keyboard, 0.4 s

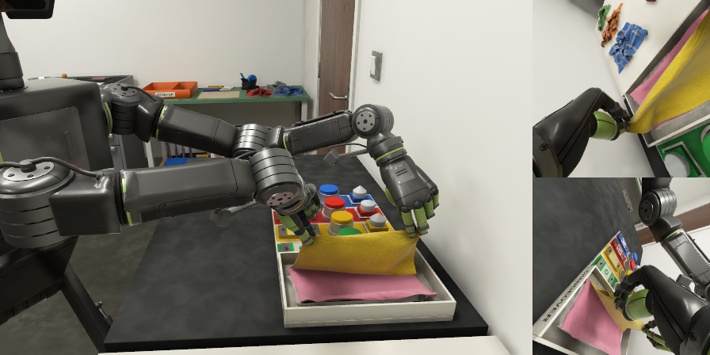R 70 374 603, 45 89 9, -10 -6 99, 0, tips 15 41 122, 23 55 124, 6 55 124, -10 43 56, -22 42 51. L 277 376 632, 40 91 10, -10 -6 99, 0, tips 16 -38 125, 24 -51 126, 6 -50 125, -10 -43 56, -22 -42 51. Base. Camera 494, -1 38 92, 100 2 0

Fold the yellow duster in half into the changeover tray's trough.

R> f3 s5 i1 L> a1 f3 s6 i1
